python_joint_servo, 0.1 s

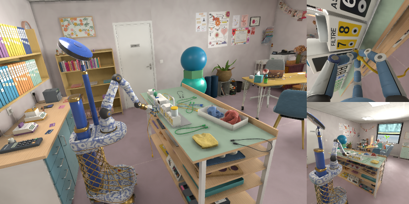R joints -42 29 -30 134 -13 -37 -139, 576 139 911, 80 22 -56, -60 17 -78, 10, tips 0 -10 145, 14 3 147, -13 6 147. Torso joints 498. Base. Camera 190 -1454 1660, 21 91 -36, 96 -25 -8
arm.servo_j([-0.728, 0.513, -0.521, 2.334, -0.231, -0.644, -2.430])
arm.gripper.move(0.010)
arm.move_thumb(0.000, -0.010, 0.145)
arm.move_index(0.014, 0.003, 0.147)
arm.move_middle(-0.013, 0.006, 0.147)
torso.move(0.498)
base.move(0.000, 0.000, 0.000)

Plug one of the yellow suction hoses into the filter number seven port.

arm.servo_j([-0.728, 0.512, -0.520, 2.333, -0.232, -0.642, -2.429])
arm.gripper.move(0.000)
arm.move_thumb(0.001, -0.010, 0.145)
arm.move_index(0.003, 0.003, 0.142)
arm.move_middle(-0.002, 0.001, 0.142)
